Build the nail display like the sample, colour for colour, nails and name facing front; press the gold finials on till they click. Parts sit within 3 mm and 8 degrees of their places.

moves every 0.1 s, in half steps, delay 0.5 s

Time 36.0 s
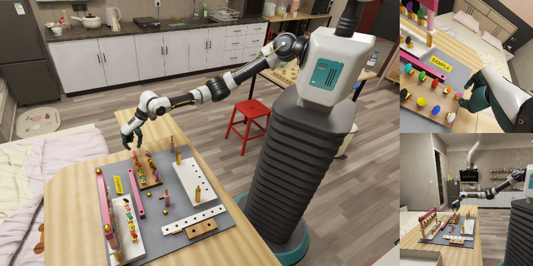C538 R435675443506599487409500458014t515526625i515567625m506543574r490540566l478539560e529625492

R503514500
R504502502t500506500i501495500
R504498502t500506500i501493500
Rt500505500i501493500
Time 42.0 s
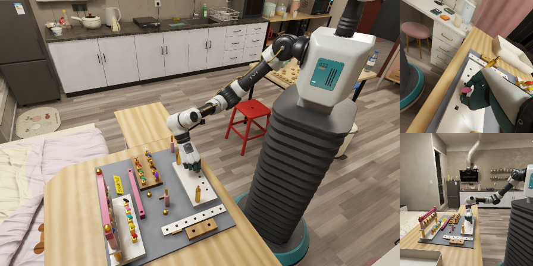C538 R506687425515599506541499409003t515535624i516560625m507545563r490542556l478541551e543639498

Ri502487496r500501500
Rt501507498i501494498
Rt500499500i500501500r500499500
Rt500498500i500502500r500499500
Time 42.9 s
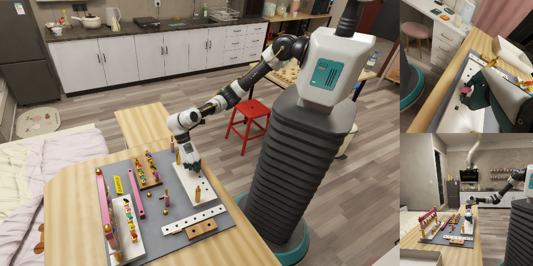C538 R506687425515599506541499409004t515534624i516561625m507545563r490542556l478541551e543639498

R503488500m500500505r500500504l500500502
R503474500r500500502
R503454500m500500502r500500502
R503434500t500499500i499501500r500500502l500500502
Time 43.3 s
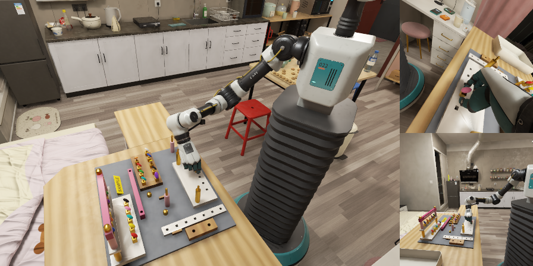C538 R506687425515599506541499409013t515527624i516567626m507544565r490541558l478540553e543639497

R497434500498508501500t500498500m500501502
R490452497498522501500
R476476499500546503500l501500501
R460490498501570507500
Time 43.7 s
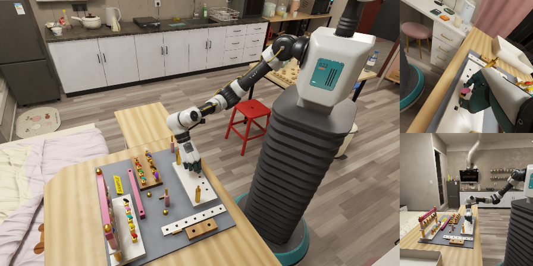C538 R506686425515599506541499409014t515526624i516568626m507543572r490540564l478540556e543638498

R443496496500592510500
R434498494500602513500l500499501
R426496490502604512500
R423496490503598510500
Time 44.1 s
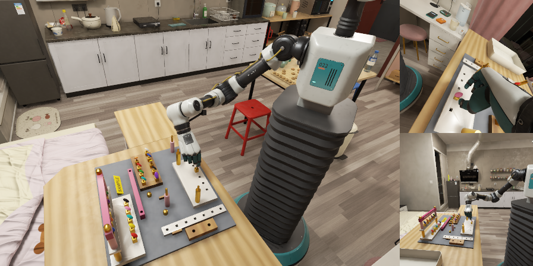C538 R505675425514599504536499407017t515525624i515569626m507544574r490540566l478540558e539634503

R419498488505590509500
R417498489506580508500
R417498489508566507500
R420498489507552505500
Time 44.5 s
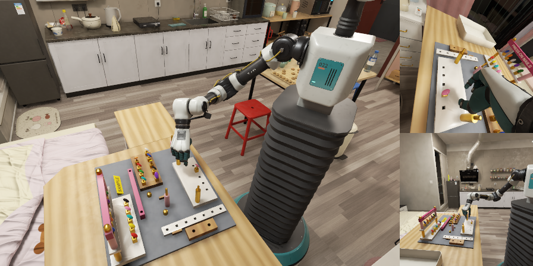C538 R494674424509600498479500402017t515524624i515569626m507544574r490540566l479539559e542634511

R433500492505536503500
R447502494504524502500
R466502496501514502500
R482504497
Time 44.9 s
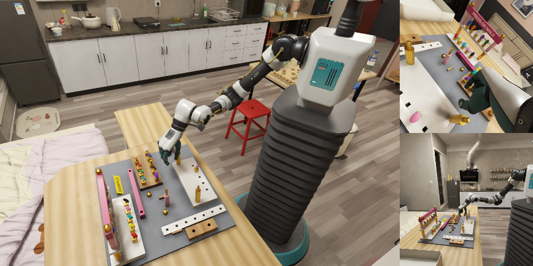C538 R478673423503600497427500432017t515524624i515569626m507544574r490540566l479539559e547641499

R494502499501502502500
hold
hold
hold
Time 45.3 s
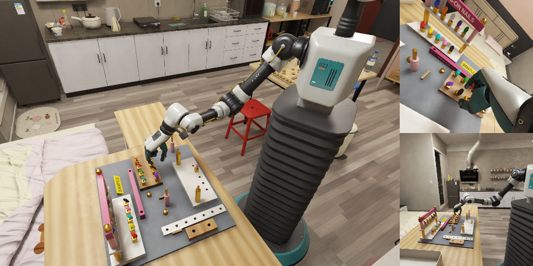C538 R463674421501600500411500455017t515524624i515569626m507544574r490540566l479539559e545640484

R503498500
R503500500
R504508502500502500500
R504520502
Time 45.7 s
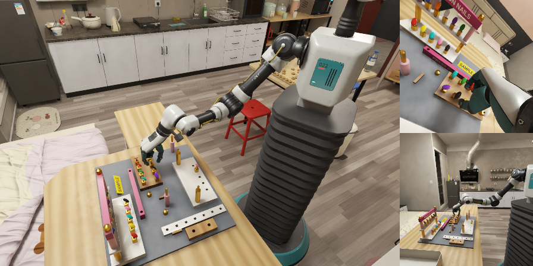C538 R460675421500600500409500458017t515524624i515569626m507544574r490540566l479539559e544639482

R504538502500502500500
R504550502500502500500
R504548502
R503534500t500505500i500494500
R502516499
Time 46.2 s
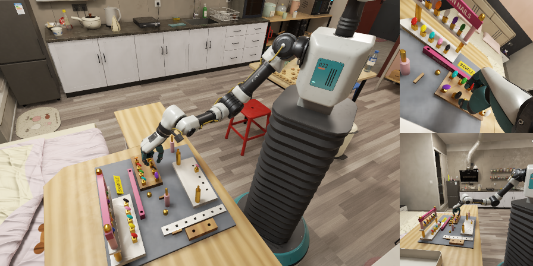C538 R460676421500600500409500458017t515524624i515569626m507544574r490540566l479539559e544640482

Rt500505500i501494500
R503498500t500505500i501494500
Rt500504500i501494500
Rt500504500i501494500
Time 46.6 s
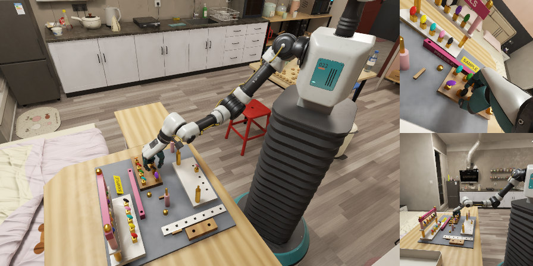C538 R461685421501600500409501459017t515524624i515569626m507544574r490540566l479539559e547641480

Rt500502500i500499499
Rt500505498i501492497m500500499
Rt501510497i502487496m500500497r500500497l501501498
Rt501514495i502483494
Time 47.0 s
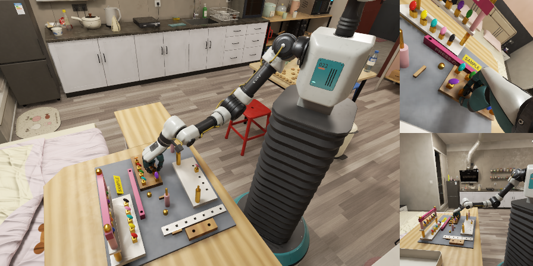C538 R460688421500600500409500459008t515530624i516562626m507544575r490540566l479539559e547641480

R503488500t501513496m500500497r500500497l501500497
R504474502i503484494m500500497r500500497l500500498
R504454502m500500497l500500498
R504434502m500500497r500500497l500500498
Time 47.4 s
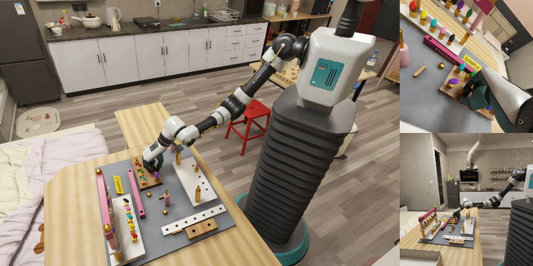C538 R460688421500600500409500459005t515532625i516560626m507544574r490540566l479539559e547641480

R512432498m500500497r500500497l500501498
R523448494
R548472490m500500497r499501497l500501498
R578488489
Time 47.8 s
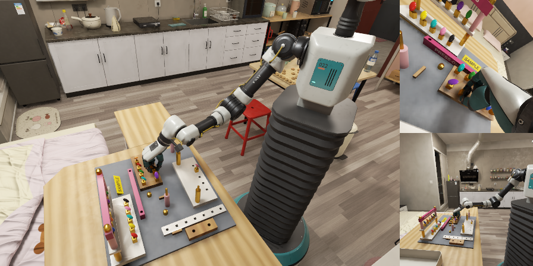C538 R460686421500600500409500459003t515533624i516559626m507544571r490540562l479539556e547641480

R604494499500498500500m500500497l500501498
R621496514
R620498535500496500500m500501498r500502499
R615502554
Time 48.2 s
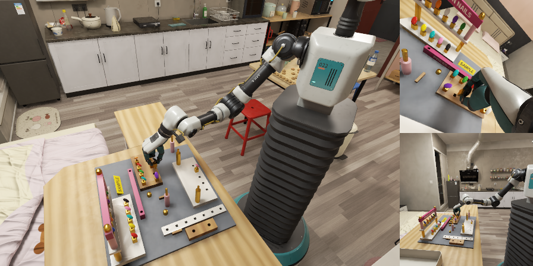C538 R462675421500600500409500459003t515533624i516559626m507544567r491540559l479540554e546640482

R594510563
R569526558
R544536542
R523534523
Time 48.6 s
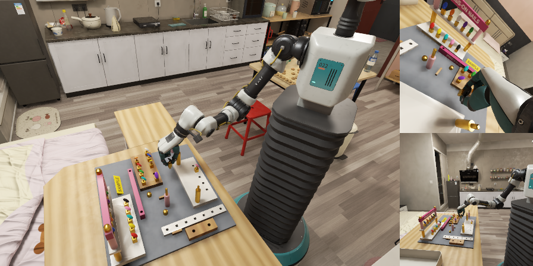C538 R480674420499600500409499459003t515533624i516559626m507544564r490541557l478541552e556647487

R508522507500498500500
hold
R502502499
hold
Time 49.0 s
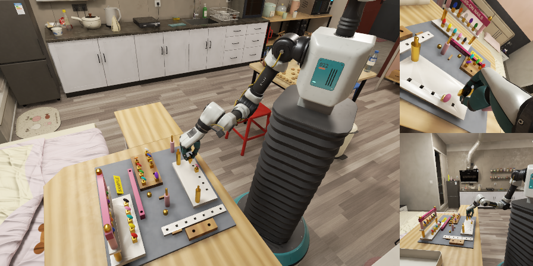C538 R498675430499600500409499458004t515533624i516559626m507545563r490543556l478542551e569651502

hold
R502498499
R500500500500502500500
R500502500
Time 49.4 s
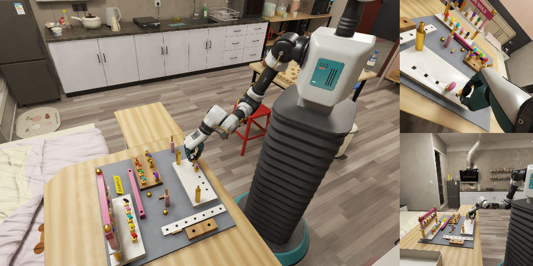C538 R502682434500600499410499457004t515533624i516559626m507545563r490543556l478541551e572652507

R500502500498502501500
R502502499498502501500
R502502499
R502502499
R500506497
R502508499
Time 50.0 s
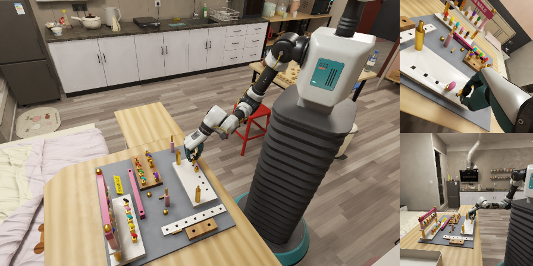C538 R502682434500600499410499457004t515533624i516559626m507545563r490543556l478541551e573652507

R502510499
R502510499
R502510499
R502510499
